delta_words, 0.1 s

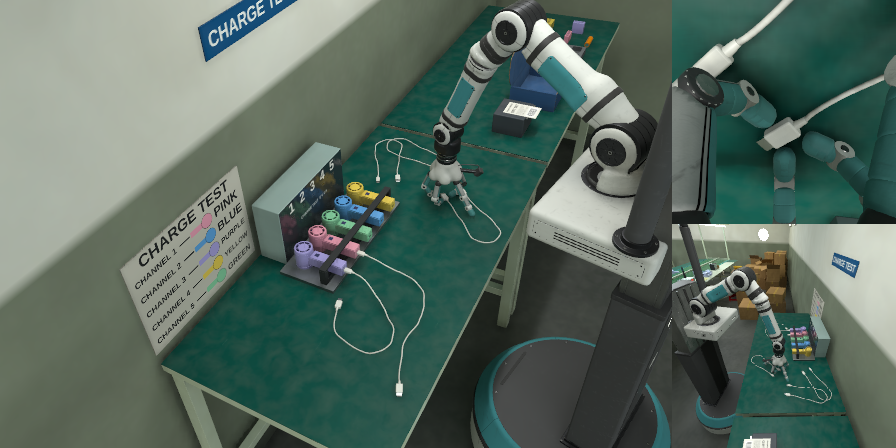R 255 1219 1510, 0 100 0, -95 0 -33, 30, tips 0 -23 132, 111 -36 131, 13 18 133, -13 19 133, -111 -36 131. Base. Camera 1218, -5 65 76, 100 7 0

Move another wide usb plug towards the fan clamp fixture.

R down 1 close 2t500501500i502499499m499499500r500498500l498499497
